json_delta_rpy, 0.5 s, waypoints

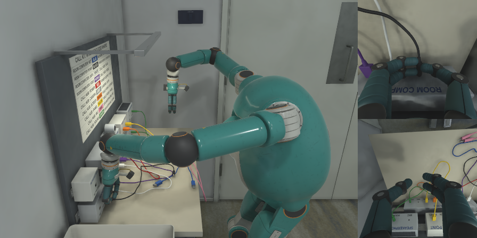R 400 -326 193, 4 0 -100, -1 100 0, 21, tips 0 -19 145, 12 19 147, -12 19 147. L 611 197 31, 10 0 -99, 6 100 1, 3, tips 0 14 129, 12 -6 132, -12 -6 131. Base. Camera 339 1010 682, 2 -93 -38, -100 -2 -1

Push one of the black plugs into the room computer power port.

{"right": {"position": {"x": 2.0, "y": 0.0, "z": -0.7}, "rotation": {"roll": 0.0, "pitch": 0.1, "yaw": 0.0}, "thumb": {"thumb_x": 0.0, "thumb_y": 0.1, "thumb_z": 0.0}, "index": {"index_x": 0.0, "index_y": 0.1, "index_z": 0.0}, "middle": {"middle_x": 0.0, "middle_y": -0.3, "middle_z": -0.1}}, "left": {"position": {"x": 2.2, "y": 0.0, "z": 0.6}, "rotation": {"roll": -0.1, "pitch": -0.5, "yaw": 0.1}, "grip": 0.00, "thumb": {"thumb_x": 0.0, "thumb_y": -21.5, "thumb_z": -16.0}, "index": {"index_x": 0.0, "index_y": 18.6, "index_z": -13.0}, "middle": {"middle_x": 0.0, "middle_y": 19.1, "middle_z": -13.2}}, "base": {"forward": 0.2, "left": 0.0, "turn_left": 0.0}}
